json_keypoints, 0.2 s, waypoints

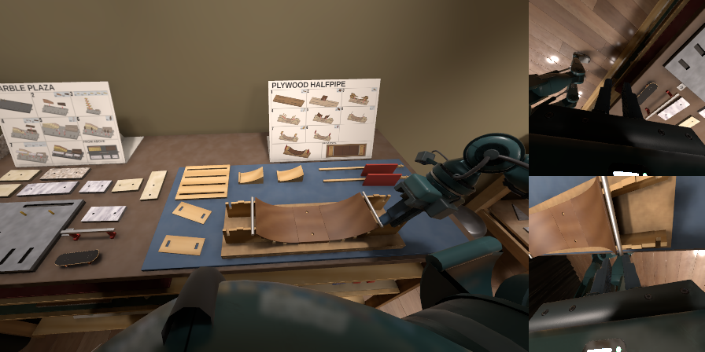R 266 -366 991, 8 37 -93, -18 -91 -38, 20. L 303 444 1013, 0 0 -100, 98 19 0, 18. Base. Head -15 45. Camera 108 -21 1377, 68 -19 -71, -26 -96 0
{"right": {"points": [257.1, -410.2, 1101.6, 269.9, -347.8, 998.0, 262.7, -383.8, 983.0]}, "left": {"points": [303.3, 444.4, 1132.5, 321.6, 447.5, 1012.5, 284.3, 440.3, 1012.6]}, "base": [0.0, 0.0, 0.000], "head": [-0.267, 0.784]}

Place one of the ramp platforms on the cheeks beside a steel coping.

{"right": {"points": [268.3, -392.3, 1123.6, 278.4, -330.7, 1019.2, 272.5, -367.1, 1004.7]}, "base": [0.0, -0.1, 0.000]}
